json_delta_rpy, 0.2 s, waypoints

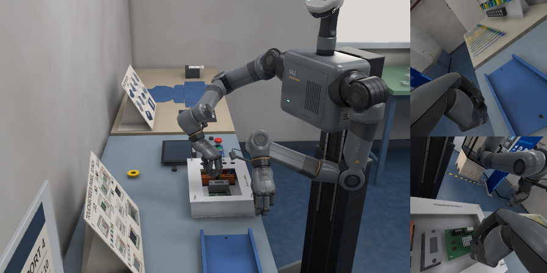R 413 -158 130, 0 0 -100, -34 94 0, 17, tips 17 29 123, 25 64 125, 6 61 123, -13 43 58. L 412 154 144, -1 -1 -100, -34 -94 1, 17, tips 17 -28 123, 25 -63 125, 6 -61 124, -13 -41 60. Base. Camera 1132 1102 928, -44 -80 -41, -88 48 1

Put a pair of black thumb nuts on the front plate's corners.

{"right": {"position": {"x": -0.4, "y": -0.2, "z": 0.2}, "grip": 0.02, "thumb": {"thumb_x": 1.1, "thumb_y": 5.4, "thumb_z": -1.1}, "index": {"index_x": 0.0, "index_y": -5.2, "index_z": -1.2}, "middle": {"middle_x": 0.0, "middle_y": -0.9, "middle_z": 0.5}, "ring": {"ring_x": 0.0, "ring_y": -1.0, "ring_z": 1.0}}, "left": {"position": {"x": -0.5, "y": 0.0, "z": 0.3}, "grip": 0.02, "thumb": {"thumb_x": 0.9, "thumb_y": -5.8, "thumb_z": -1.0}, "index": {"index_x": 0.0, "index_y": 5.0, "index_z": -1.1}, "middle": {"middle_x": 0.0, "middle_y": 1.1, "middle_z": -0.5}, "ring": {"ring_x": 0.0, "ring_y": -1.2, "ring_z": -0.4}}, "base": {"forward": -10.6, "left": 0.2, "turn_left": -1.9}}
